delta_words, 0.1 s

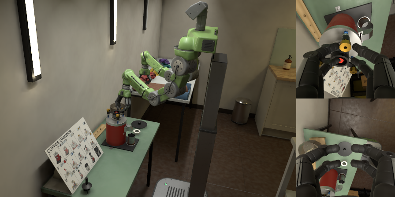R 13 761 2069, 0 100 0, 100 0 -5, 20, tips 19 -18 131, 18 18 130, -18 18 130, -18 -18 130. L -142 817 1666, -14 96 -24, 87 0 -50, 27, tips 18 21 146, 18 -22 147, -18 -21 147, -18 20 146. Base. Camera 1811, 3 40 92, 100 -7 0

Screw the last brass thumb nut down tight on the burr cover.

R right 0 close 1t500500500i500500500m500500500r500500500 L right 1 down 1 near 1 ccw 4 close 6t500497500i500505499m500504500r500497500 B500500500
